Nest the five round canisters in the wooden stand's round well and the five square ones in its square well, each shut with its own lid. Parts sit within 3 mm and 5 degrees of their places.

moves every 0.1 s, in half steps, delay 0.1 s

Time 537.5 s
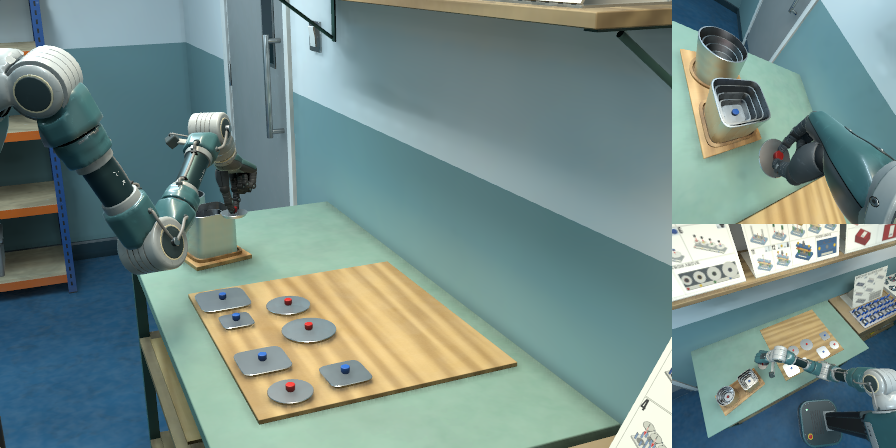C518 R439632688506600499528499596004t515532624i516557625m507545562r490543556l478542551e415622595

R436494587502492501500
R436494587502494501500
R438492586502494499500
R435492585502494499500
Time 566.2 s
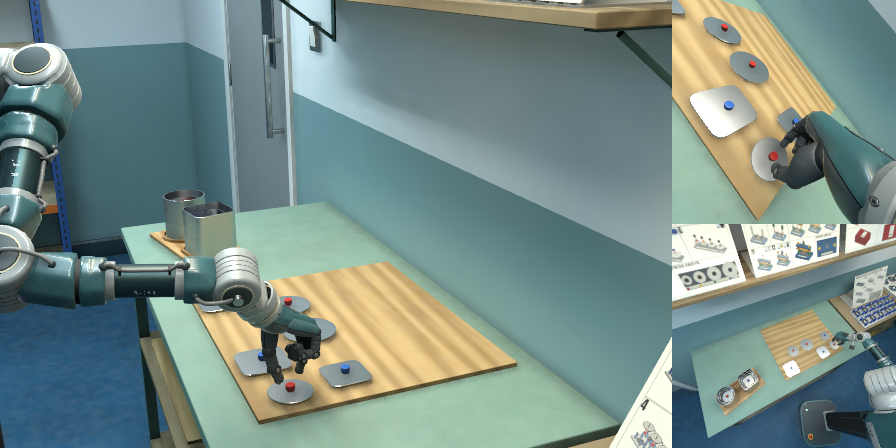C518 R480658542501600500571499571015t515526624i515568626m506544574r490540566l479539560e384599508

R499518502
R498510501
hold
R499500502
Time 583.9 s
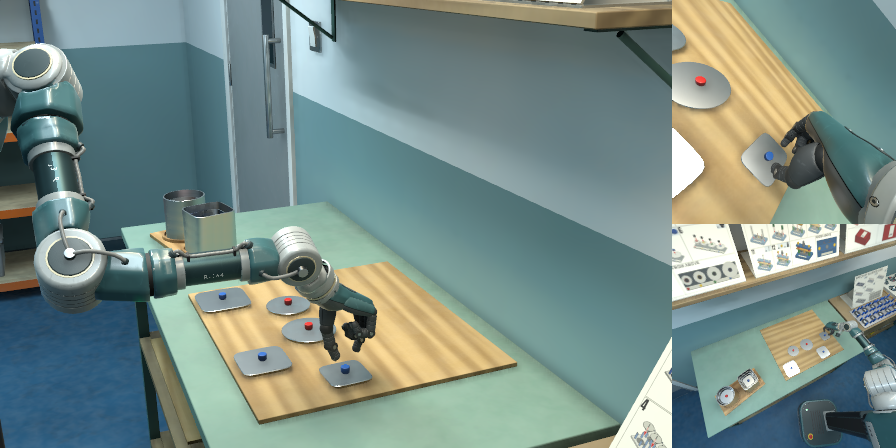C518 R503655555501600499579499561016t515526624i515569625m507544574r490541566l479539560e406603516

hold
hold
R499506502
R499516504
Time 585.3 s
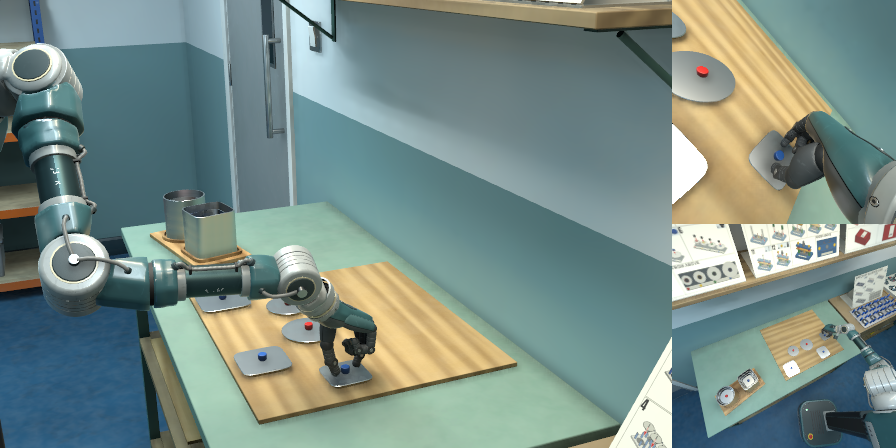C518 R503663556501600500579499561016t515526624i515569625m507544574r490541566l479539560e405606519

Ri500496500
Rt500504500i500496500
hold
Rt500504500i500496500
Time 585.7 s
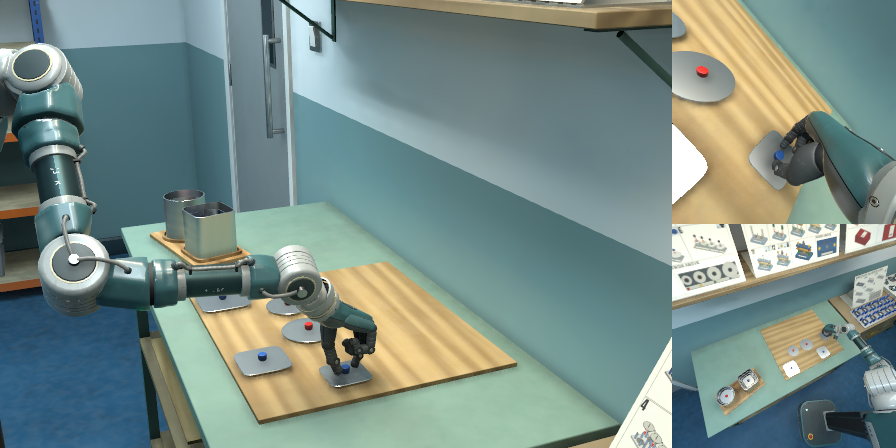C518 R503663556501600500579499561009t515531624i515565625m507544574r490541566l479539560e405606519

Rt500504500i500496500
R499500502t500504500i500496500
Rt500499500i500496500
Rt500504499i500497499m500500499
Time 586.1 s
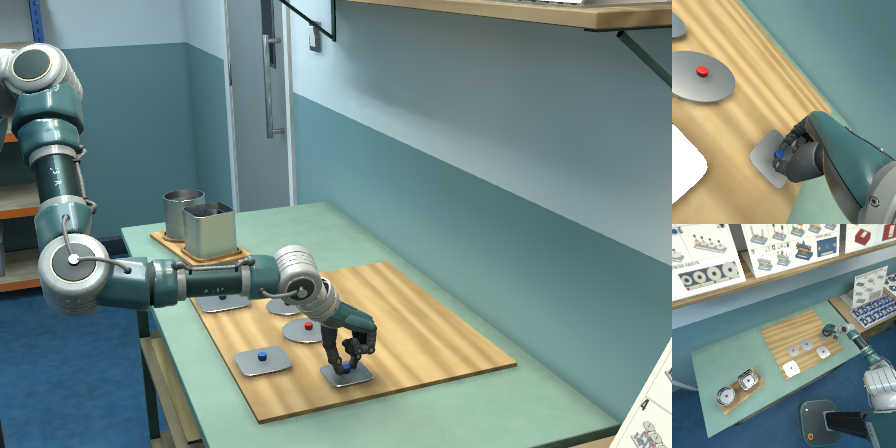C518 R503663556501600500579499561004t515533625i515561626m507544574r490541566l479539560e405606519

Rt501510497i501492498m500500497r500500498l500501498
Rt502514495i502489496r500500497l501500497
Rm500500497l501501497
Rt501514496i502488496m500500497r500500497l501501497
Rt501513496m500500497r500500497
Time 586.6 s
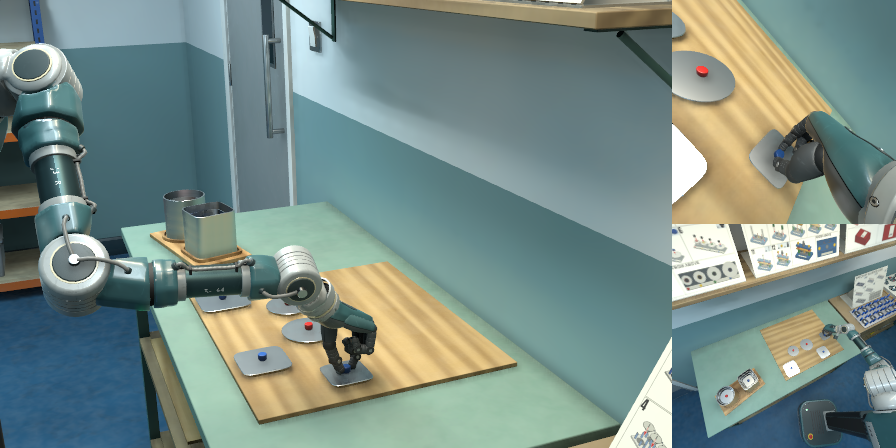C518 R503663556501600500579499561002t515535624i516560625m507544571r490541563l479540557e405606519

Rm500500497l500500498
Rm500500497r500500497l500500498
R497490505
R494476508m500500497r500501497l500501498
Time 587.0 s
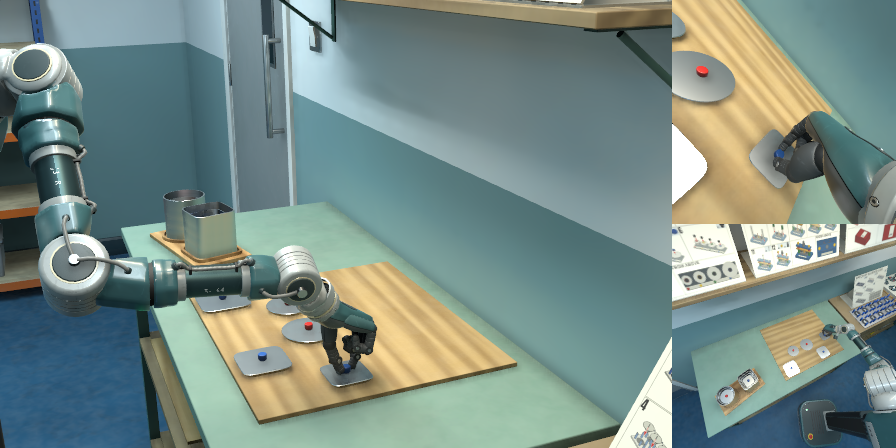C518 R503663556501600500579499561002t515535624i516560625m507544567r490541560l479540554e405606519

R487462522500498500500
R475454546m500500497r499501498l500501498
R462456570498498501500
R454464584498498501500
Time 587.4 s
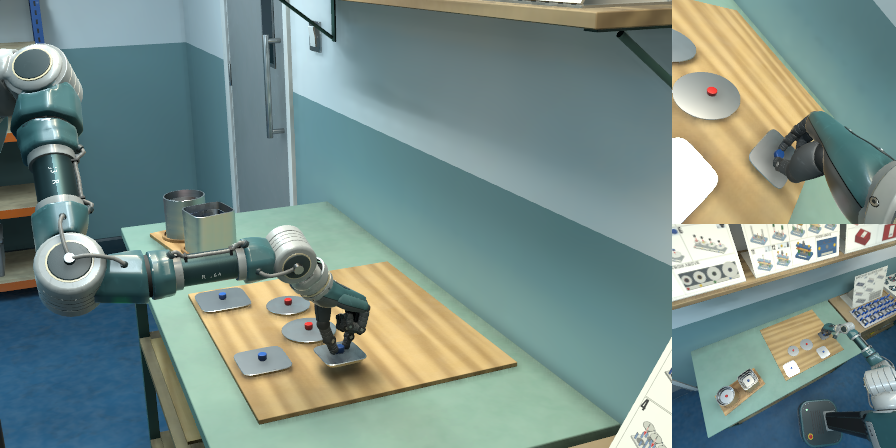C518 R499655563501600500578499562002t515535624i516560625m507544564r490541557l478541552e404605517

R450474594500496500500m500501499r500501499
R448480596
R449482598501496502500e499530535
R449484598
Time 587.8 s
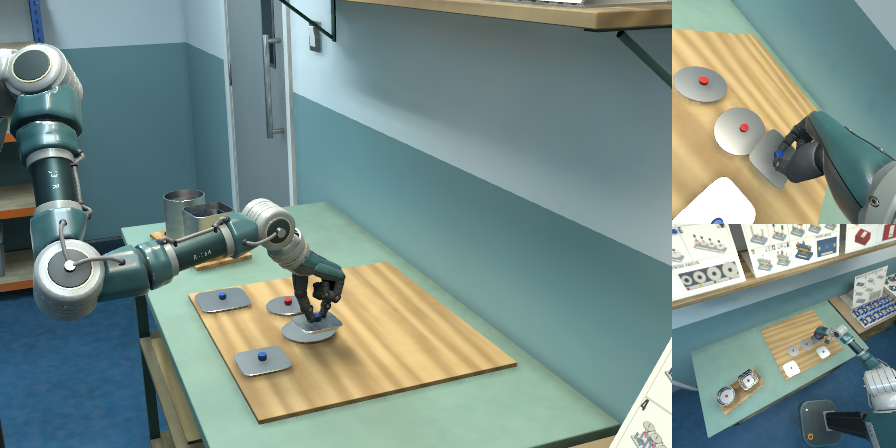C518 R488650583501600500577499564003t515535624i516560625m507545563r490542556l478541551e402608520

R447484598500496500500
R446484596500496500500
R446482596500496500500
R448482596501496502500
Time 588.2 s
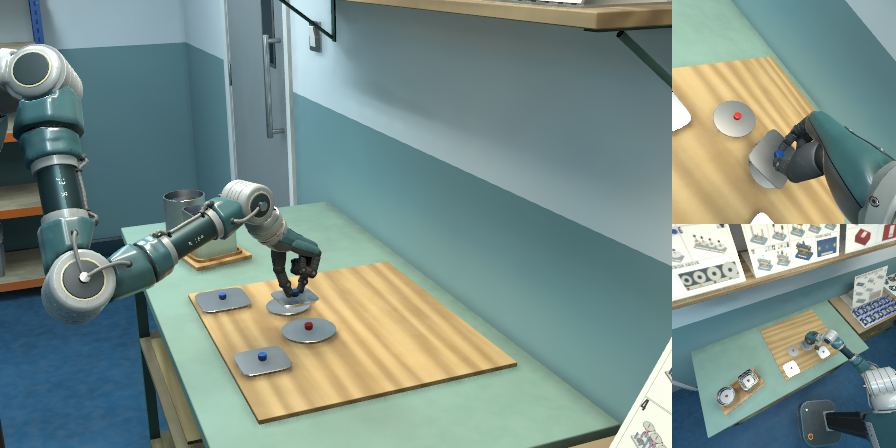C518 R478646603501600500575499566003t515535624i516560625m507545563r490542556l478541551e402615529

R449482598501496502500
R449484598500494500500
R446484596
R446482595500496500500
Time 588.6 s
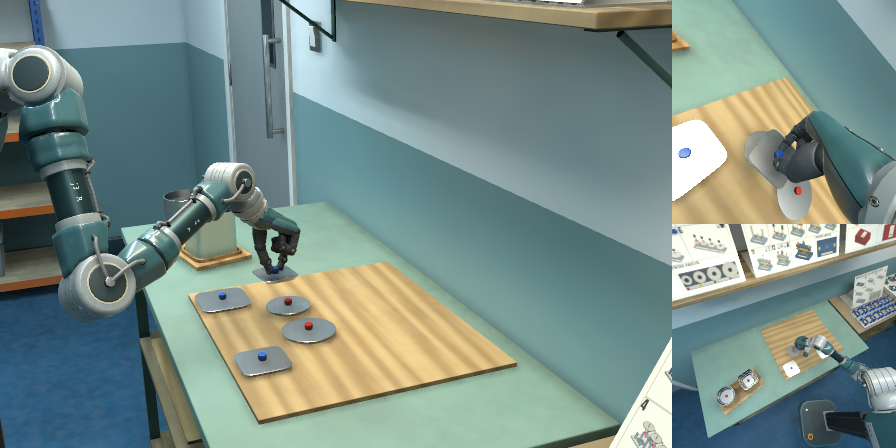C518 R467643624500600500573499568003t515535624i516560625m507545563r490542556l478541551e405620541

R446482596500496500500
R448484596500494500500
R448484596
R448482594501496502500
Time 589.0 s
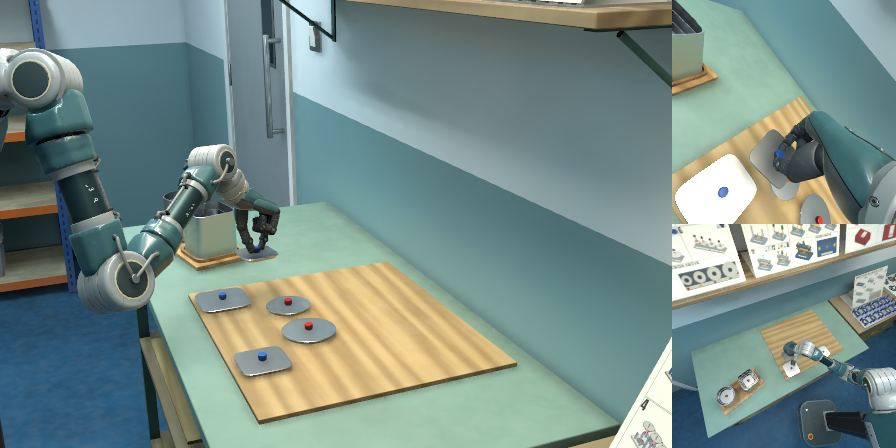C518 R456640645501600500571500571003t515535624i516560625m507545563r490542556l478541551e408625556

R446482595501496502500
R446482595500496500500
R446482595502496499500
R445482593502496499500
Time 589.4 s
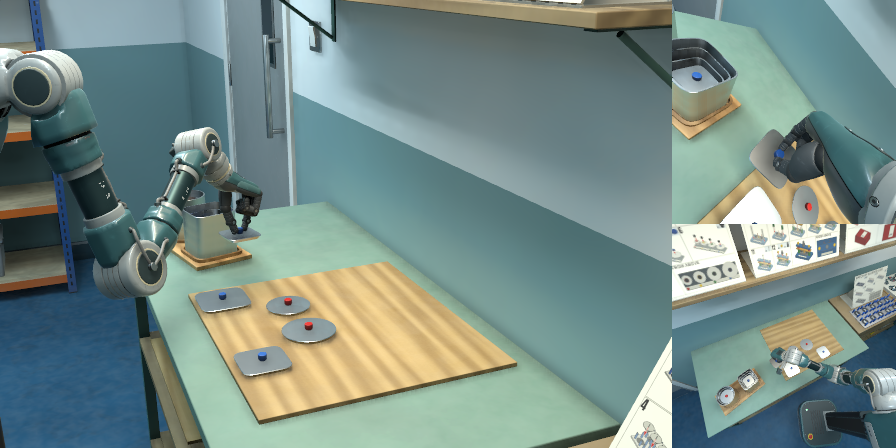C518 R445636666500600500569500572003t515535624i516560625m507545563r490542556l478541551e409626575

R445482593500496500500
R447482592500496500500
R447482592502496499500
R445482593502496499500
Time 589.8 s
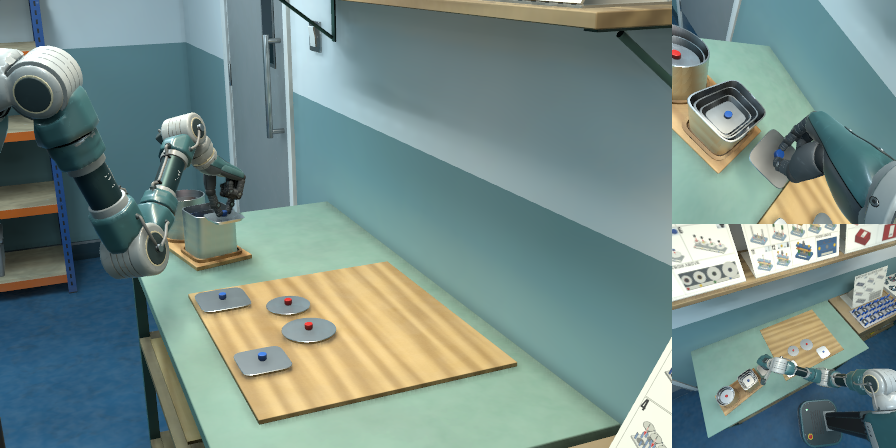C518 R434633686500600500567500574003t515535624i516560625m507545563r490542556l478541551e407625594

R447484590
R451490583e487472569
R461498566502498499500e502474549
R476506541e509482529
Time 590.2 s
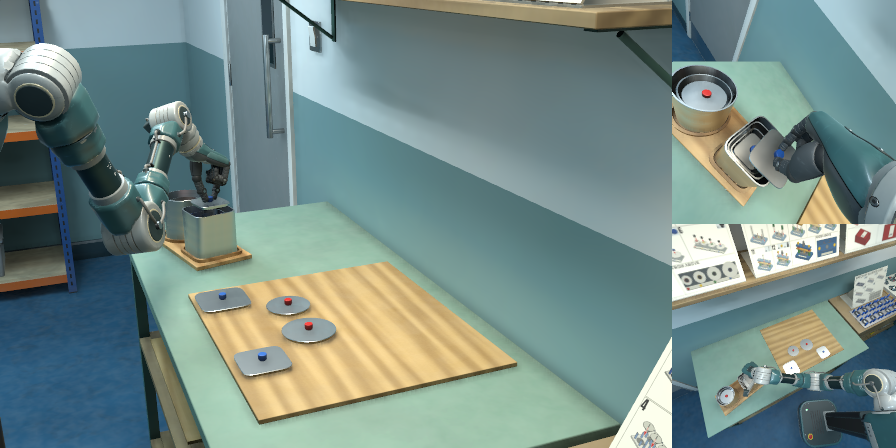C518 R423631706500600500566500575003t515535624i516560625m507545563r490542556l478541551e403620611

R487508520
R493506506
R496502501
hold
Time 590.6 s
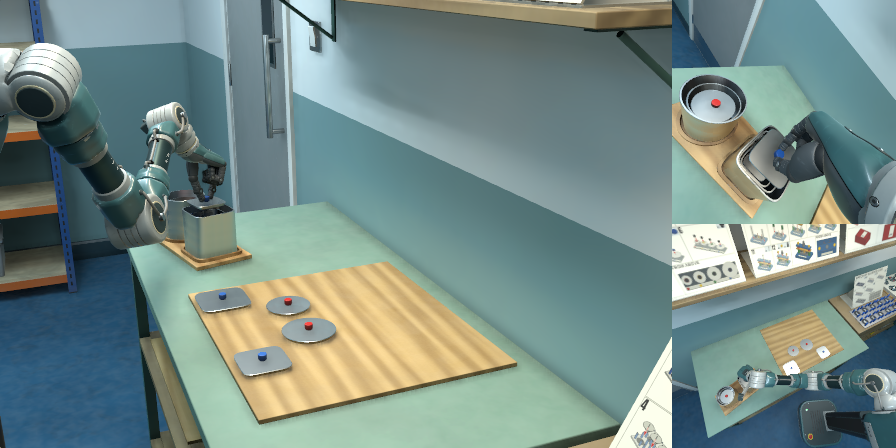C518 R421633710500600500565500576003t515535624i516560625m507545563r490542556l478541551e403617615

hold
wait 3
R497498495
R498498492
hold
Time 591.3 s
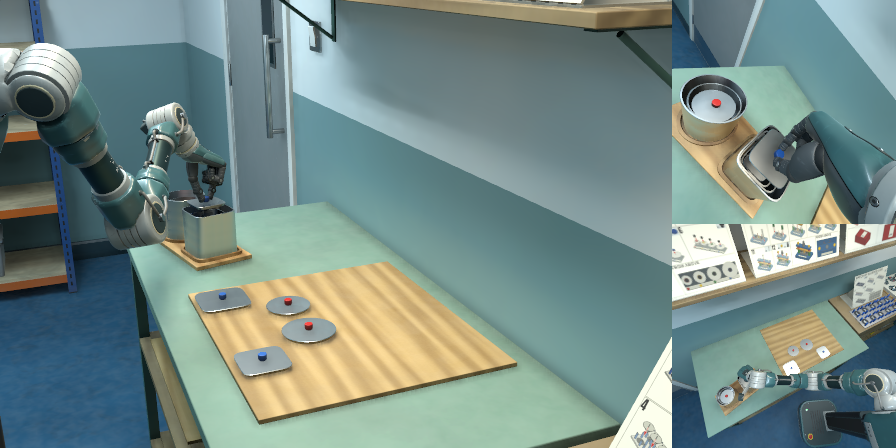C518 R421633710500600501565500576003t515535624i516560625m507545563r490542556l478541551e403618615

hold
R498498499
hold
R499504498500502500500
R502516499500506500500
R500530500500506500500
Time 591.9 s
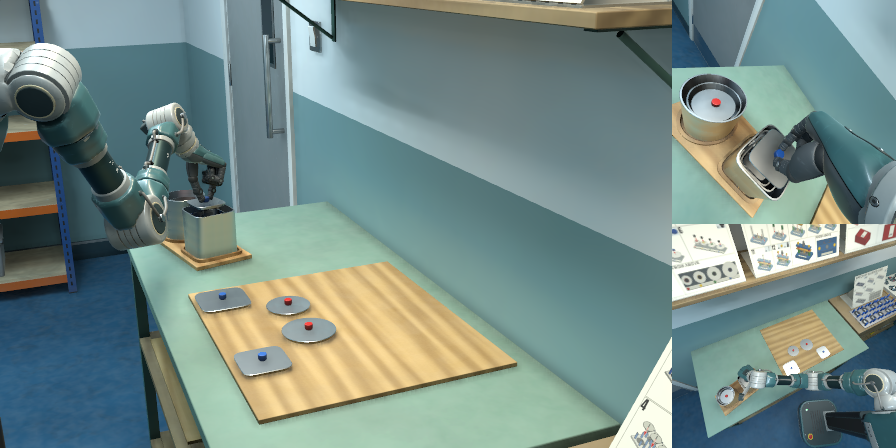C518 R421633710500600501566500575003t515535624i516560625m507545563r490542556l478541551e403618614

R500540500
R498538499
R498528499
R498514499
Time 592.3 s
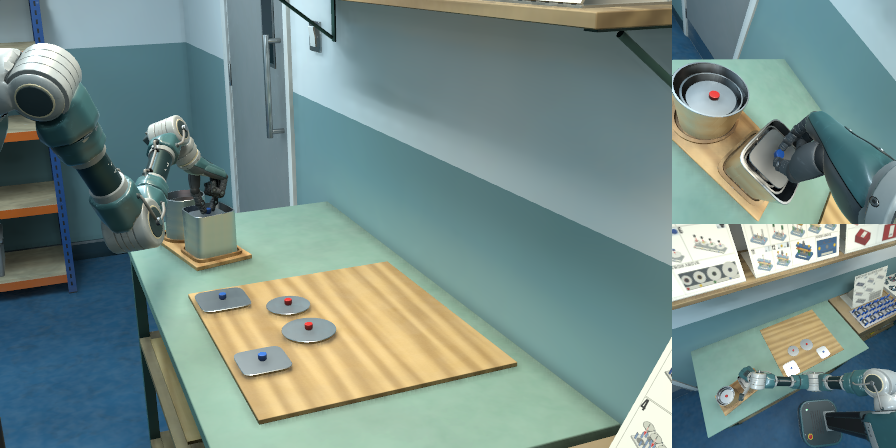C518 R422641710500600500568500574003t515535624i516560625m507545563r490542556l478541551e402619613

R498506499
hold
hold
R499498496
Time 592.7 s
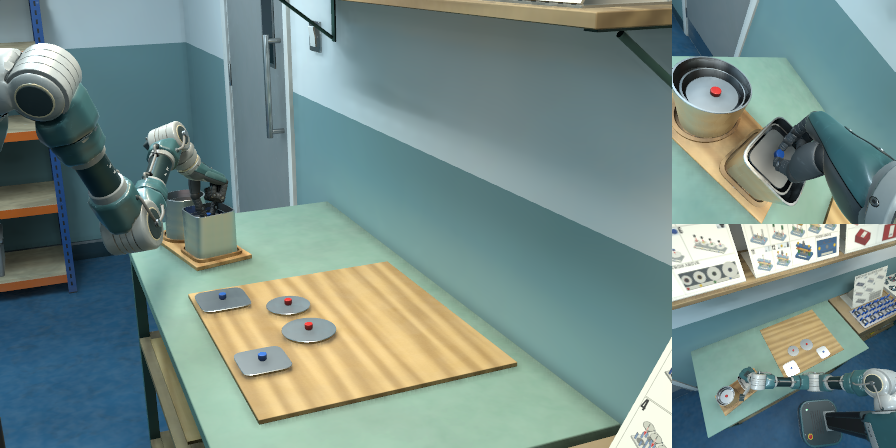C518 R422643710500600500568500574003t515535624i516560625m507545563r490542556l478541551e402619612

hold
hold
R498498499502500499500
R498500499
R497504497502500499500
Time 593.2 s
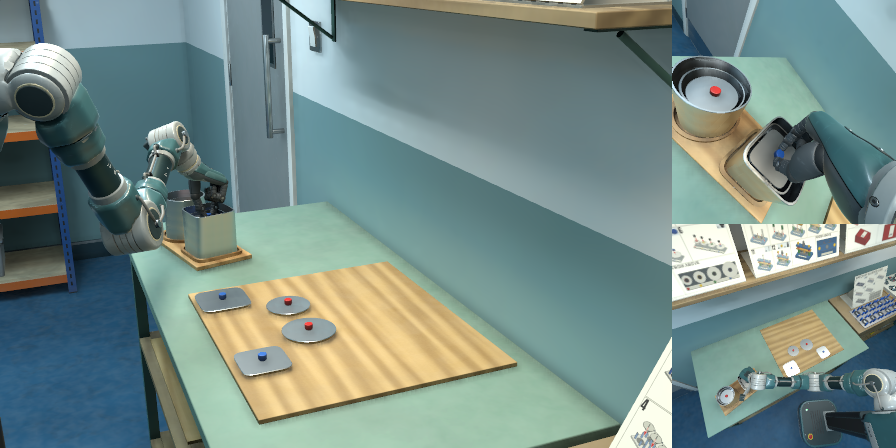C518 R422643710500600501568499574003t515535624i516560625m507545563r490542556l478541551e402620612

R497506497
R498506499
R498506499
R498504499
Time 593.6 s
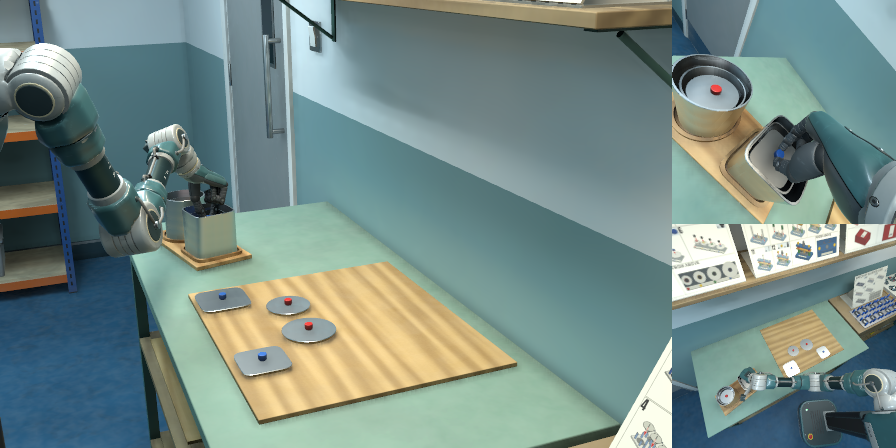C518 R422645710500600502568499574003t515535624i516560625m507545563r490542556l478541551e401620611

R499502498
R499502498
hold
Rt503513496r500501499
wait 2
Rt501508498i501492498
R499498498t500502500i500498500
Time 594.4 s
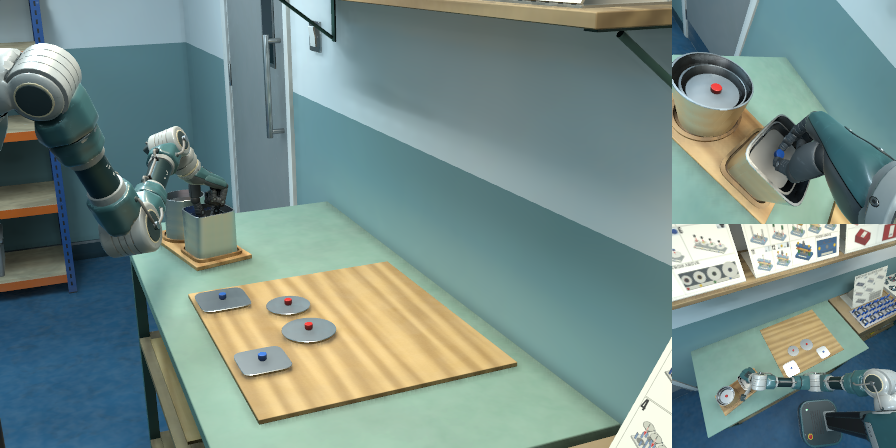C518 R422646710500600502568499574003t516535624i516560625m507545563r490543556l478541551e401620611

Rt500499500i500501500
R499496498t500499500i500502500
R497482497t500498499
R497466497t500498500i500502500
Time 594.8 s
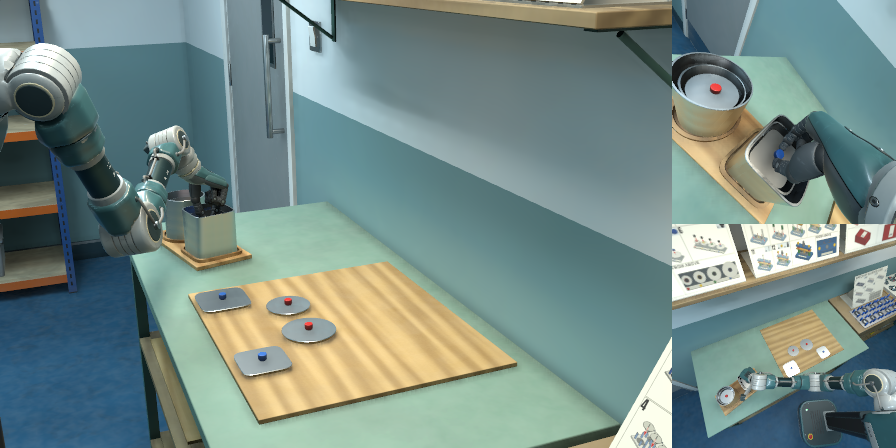C518 R422645710500600501568499574006t515533625i516562625m507545563r490543556l478541551e401620611

R498456499t500493500i500506500m500500502r500498502l500499502
R498460499t500493500i500505500m500498506r500497504l501497503
R498474499m500499504r500498506l500498505
Rm499499507r500499504l500499503
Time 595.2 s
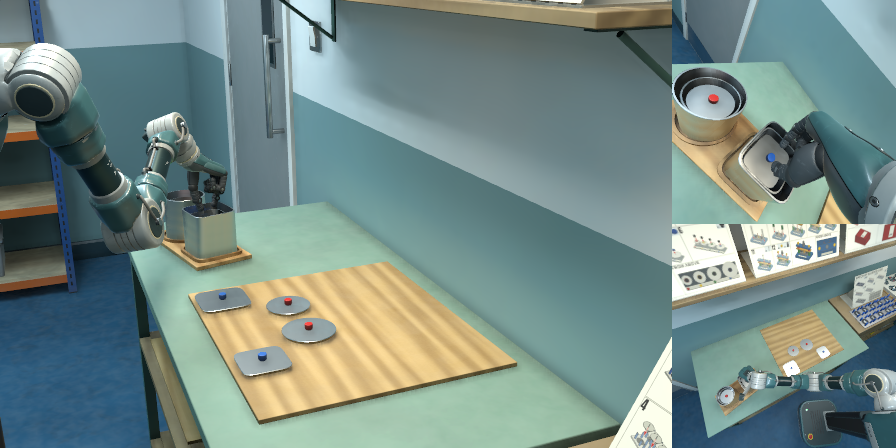C518 R422637710500600502568499574014t515527624i516567625m507544567r490541559l479539553e402619613

Rm499500506l500500502
Rr500500502l501500502
Rr500500502
Ri499500500m500500501r500500502
R499496496m500500501r500500502l500500502
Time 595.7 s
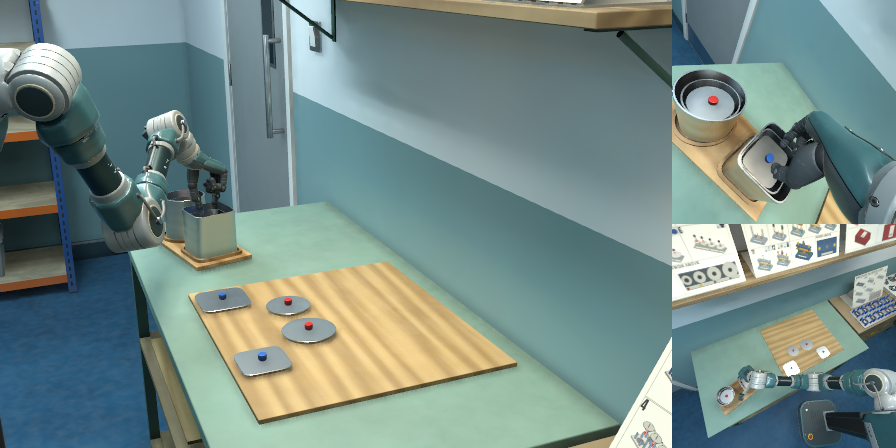C518 R422637710500600502568499574015t515525624i516568625m506543573r490540563l479539557e402619613

R506488484r500500502
R517482469r500500502
R533486444l500500501
R548498422
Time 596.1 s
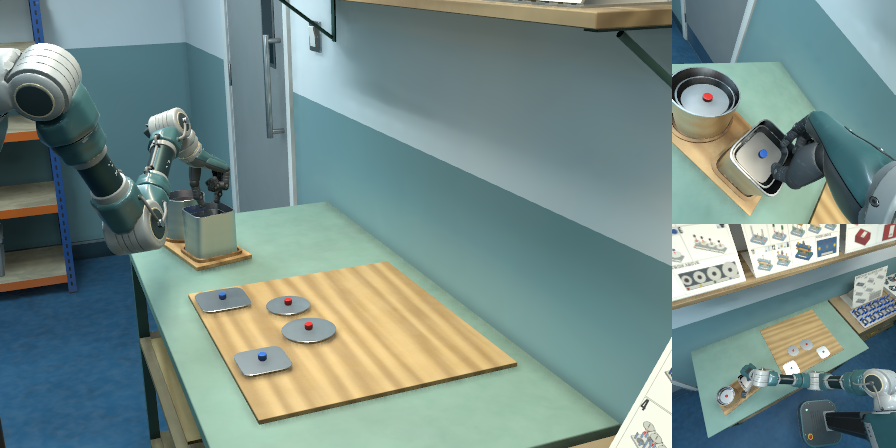C518 R424634706500600502567499574015t515525624i515568626m506543574r490540565l479539559e403619611

R555508409
R556512407499502498500e538516416
R556514407
R558516406
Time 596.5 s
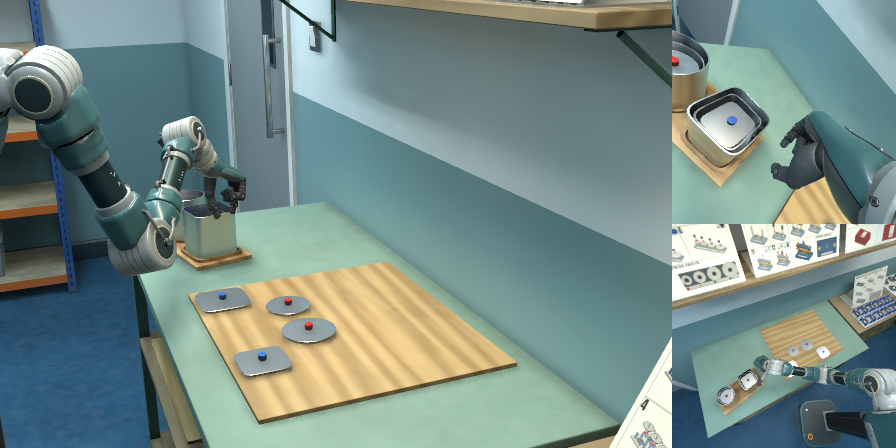C518 R437636686501600502568498573015t515525624i515568626m506543574r490540566l478539560e410623595

R558516406498502501500
R556516407
R556516407500502500500
R558516404
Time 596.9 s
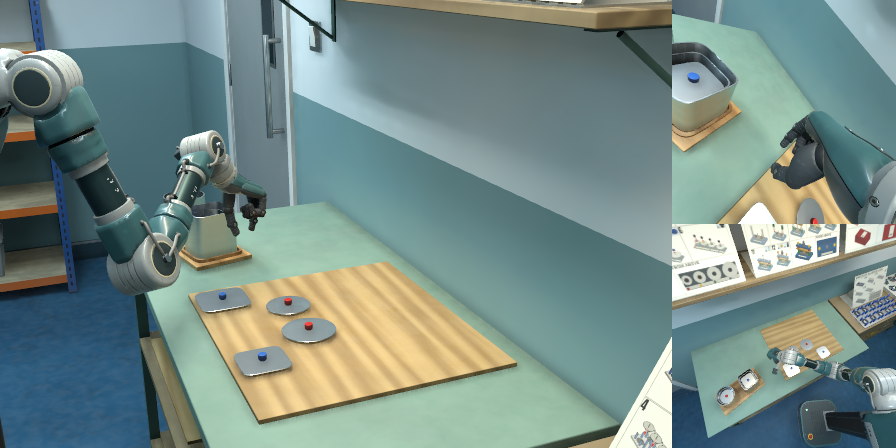C518 R449640667501600501569499573015t515525624i515568626m506543574r490540566l478539560e415624576

R558516404499502498500
R556516407498502499500
R556518407498502501500
R555522407500502500500
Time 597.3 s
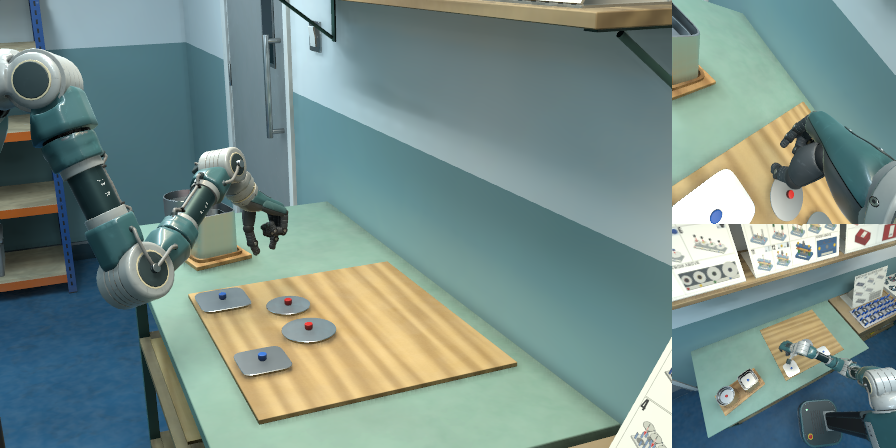C518 R462643647501600501570499572015t515525624i515568626m506543574r490540566l478539560e416622557

R552534414
R545544426
R531546451499502498500
R514540474
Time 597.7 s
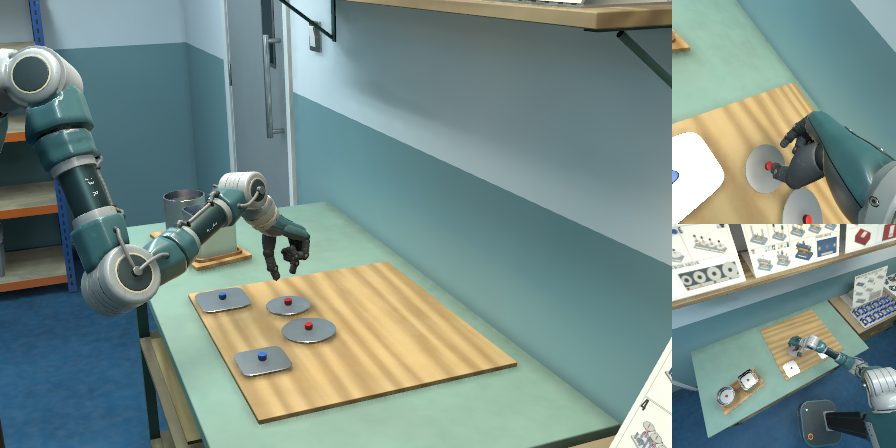C518 R473651629501600501570498571015t515525624i515568626m506543574r490540566l478539560e414618543

R502524491
R498510499
hold
hold
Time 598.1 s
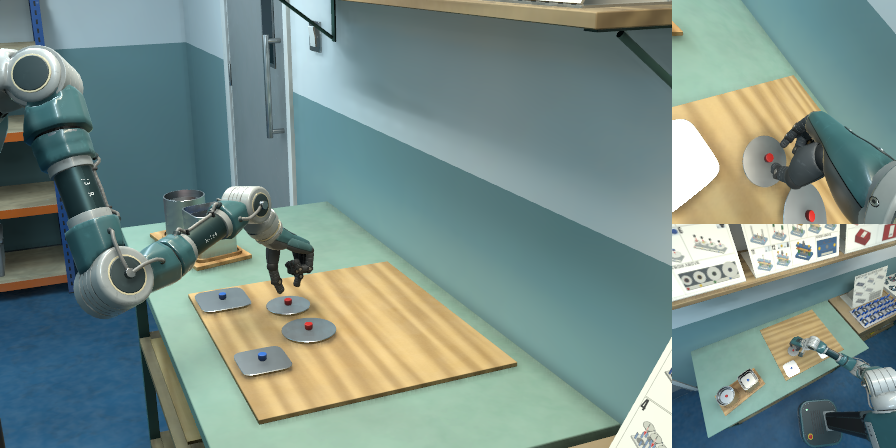C518 R474656628502600501571498571015t515525624i515568626m506543574r490540566l478539560e412618541

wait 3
R499500502
hold
hold
R498498501
hold
R498500501
R496514501499500502500
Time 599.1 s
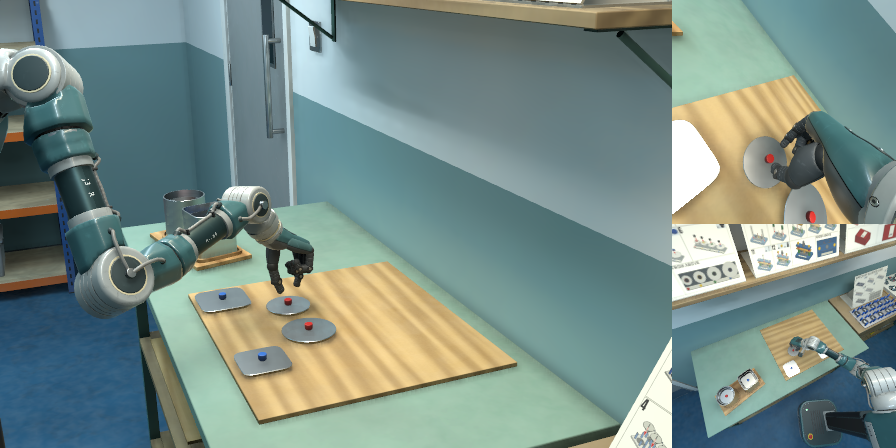C518 R474656628502600501571498571015t515525624i515568626m506543574r490540566l478539560e412618541

R494528502
R496532501
R496528499
R496518499
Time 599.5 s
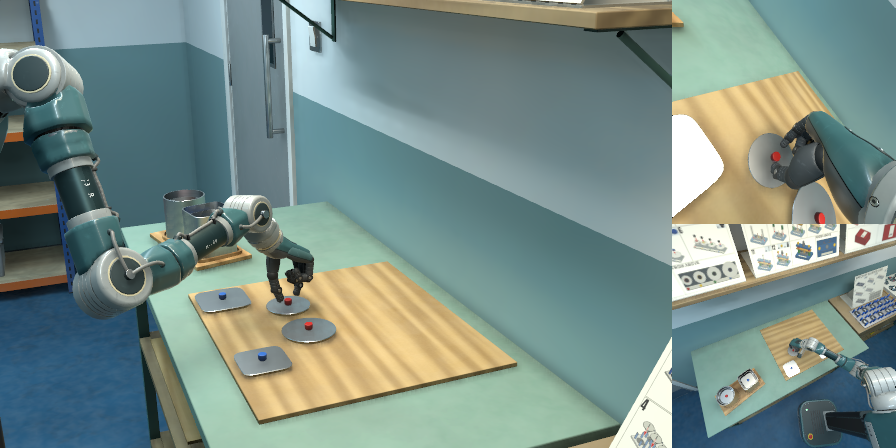C518 R474661628500600500571500571015t515525624i515568626m506543574r490540566l478539560e411619542

R498508501
hold
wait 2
Rt500504500i500494500
hold
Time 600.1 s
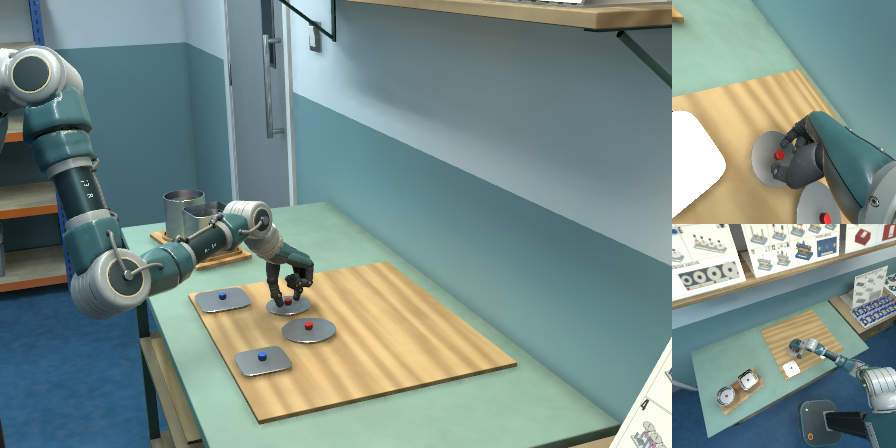C518 R474663628501600500571499571015t515525624i515568626m506543574r490540566l478539560e410619542

Rt500504500i501494500
Rt500504500i501494500
Ri501494500
Rt499503500i500494500
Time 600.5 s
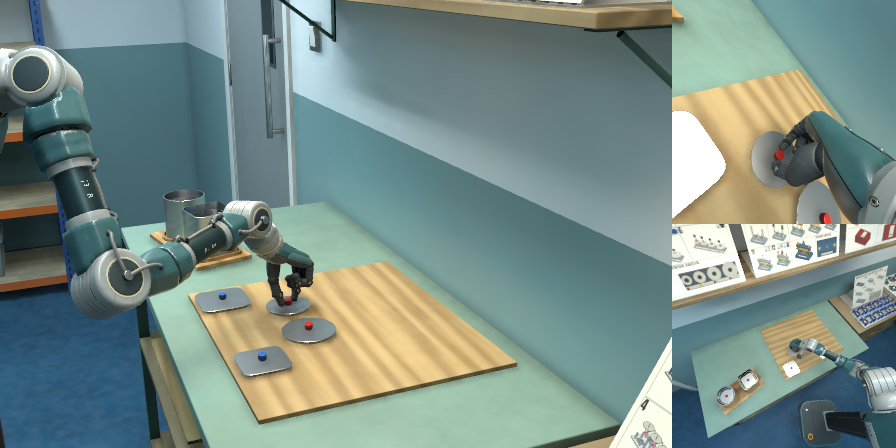C518 R474663628501600500571499571007t515530624i516562626m506543574r490540566l478539560e410619542

Rt500504500i500499499
Rt500503499i500495498
Rt501507498i502490497m500500498r500500498l501501498
Rt501512496i502486495m500500497r500500497
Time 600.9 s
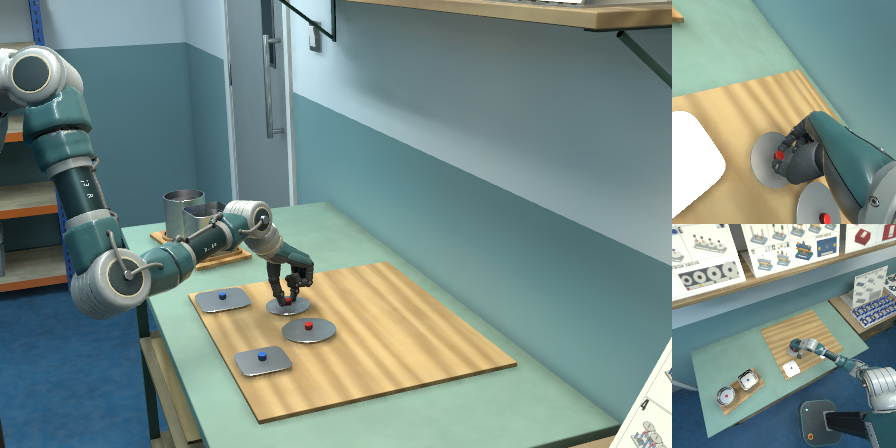C518 R474663628501600500571499571005t515532625i516559626m506544574r490540566l478539560e410619542

Rm500500497l501500497
Rt501513496i502487495m500500497r500500497l501500497
Rm500500497r500500497
Rm500500497r500500497l500500498
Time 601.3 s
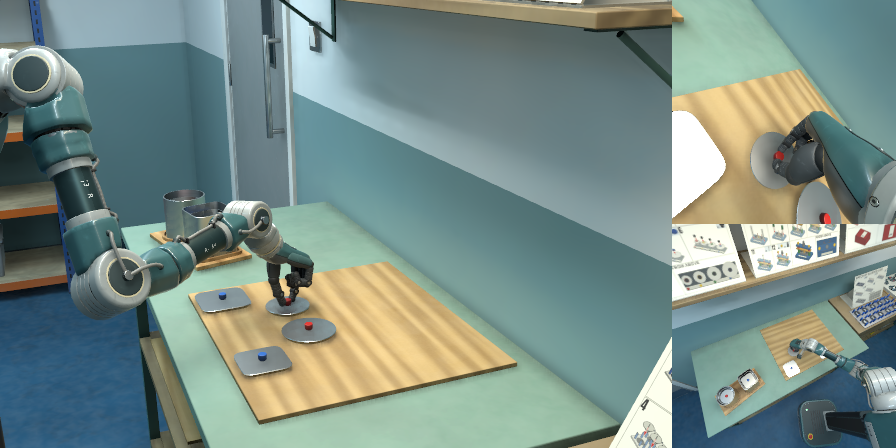C518 R474663628501600500571499571003t515532624i516557625m506544571r490540563l479539556e410619542

Rm500500497r500500497l500500498
R498490501
R498474501500498500500m500500497r500501497l500501498
R498452501
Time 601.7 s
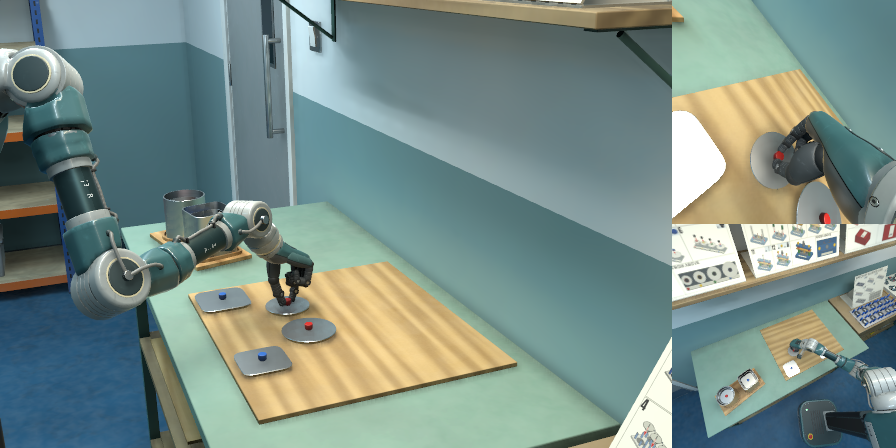C518 R474662628501600500571499571003t515532624i516557625m506544567r490540559l479540554e410619542

R496428501500496500500m500500497l500501498
R492412510500494500500
R484404525500492500500m500501498r499501499l500501499
R471412547500492500500
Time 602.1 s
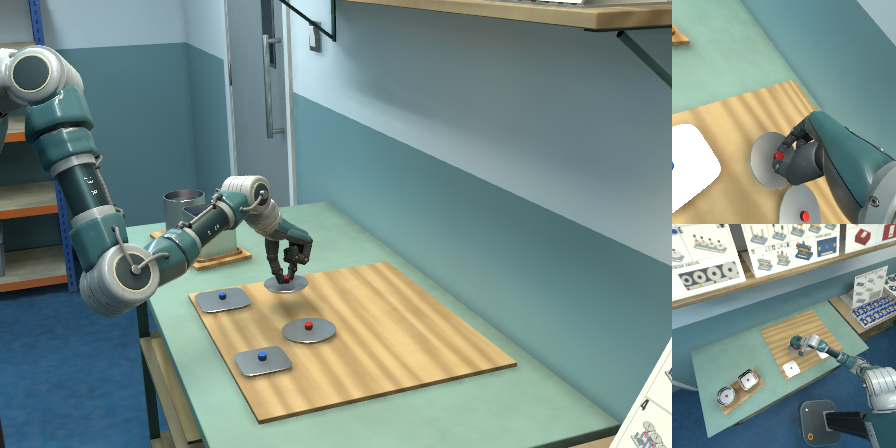C518 R473649629501600501568499573004t515532624i516557625m506544564r491541557l479541552e415617541

R457430567498490501500
R449452581498490501500i502488496m500500499r500502499
R444474587500490500500
R441488590500488500500
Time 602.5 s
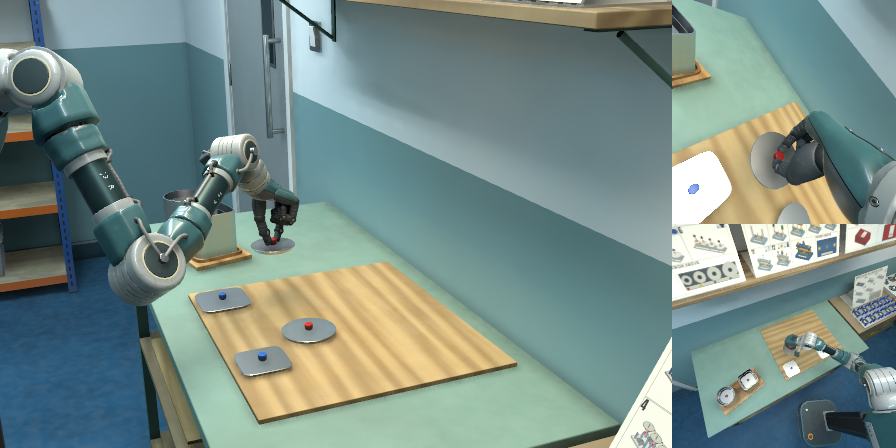C518 R465634642501600500563500577004t515532624i516557625m506545563r490542556l478542551e424616551

R439492592500488500500
R439494592501488502500
R439494592501488502500
R439494590502488499500
